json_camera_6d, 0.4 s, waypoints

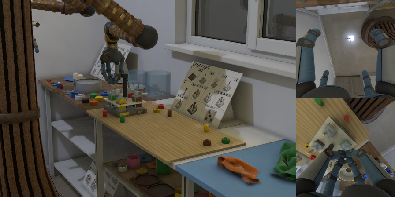R -192 -95 2419, 0 97 25, -49 -22 84, 5, tips 0 -13 178, 12 0 178, 0 12 178, -13 0 179. L -771 -300 2699, 0 97 25, 94 9 -32, 195, tips 0 110 179, 110 0 179, 0 -110 179, -110 0 179. Base. Camera 698, 0 -97 -25
{"right": {"position": [-0.192, -0.095, 2.419], "rotation": [-0.870, 0.128, -0.476, -0.493, -0.217, 0.843], "gripper": 0.005, "thumb": [0.000, -0.013, 0.178], "index": [0.012, 0.000, 0.178], "middle": [0.000, 0.012, 0.178], "ring": [-0.013, 0.000, 0.179]}, "left": {"position": [-0.771, -0.300, 2.699], "rotation": [0.328, -0.240, 0.914, 0.945, 0.085, -0.317], "gripper": 0.195, "thumb": [0.000, 0.110, 0.179], "index": [0.110, 0.000, 0.179], "middle": [0.000, -0.110, 0.179], "ring": [-0.110, 0.000, 0.179]}, "base": [0.000, 0.000, 0.000]}

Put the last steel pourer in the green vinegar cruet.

{"right": {"position": [-0.192, -0.089, 2.420], "rotation": [-0.870, 0.128, -0.476, -0.493, -0.217, 0.843], "gripper": 0.000, "thumb": [0.000, -0.005, 0.173], "index": [-0.001, 0.000, 0.170], "middle": [-0.001, 0.000, 0.171], "ring": [0.000, -0.001, 0.171]}, "left": {"position": [-0.771, -0.300, 2.699], "rotation": [0.328, -0.240, 0.914, 0.945, 0.085, -0.317], "gripper": 0.195, "thumb": [0.000, 0.110, 0.179], "index": [0.110, 0.000, 0.179], "middle": [0.000, -0.110, 0.179], "ring": [-0.110, 0.000, 0.179]}, "base": [0.000, 0.000, 0.000]}
